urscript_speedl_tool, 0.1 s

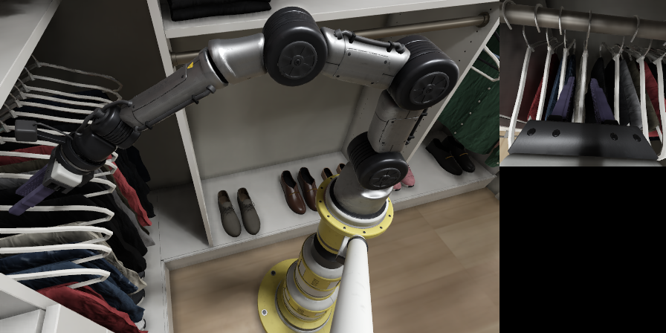R -409 398 274, -83 51 -24, -27 0 96, 31. Camera 1404, 0 75 66, 100 0 0

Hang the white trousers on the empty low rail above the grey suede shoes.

speedl(in_tool([-0.015, 0.003, 0.073, 0.00, 0.31, 0.01]), a=5)
rq_move(156)
